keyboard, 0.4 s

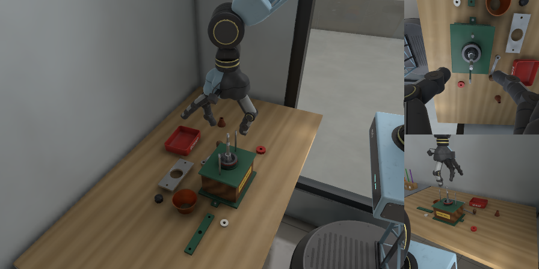R 42 510 667, 0 100 0, -87 0 48, 73, tips 0 -49 177, 30 124 157, 0 47 179, -30 124 158. Camera 767, -4 63 77, 100 6 0

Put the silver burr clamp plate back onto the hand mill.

> z80 thumb 0 -33 -1 index 0 -28 16 middle 0 37 -2 ring 0 -29 16
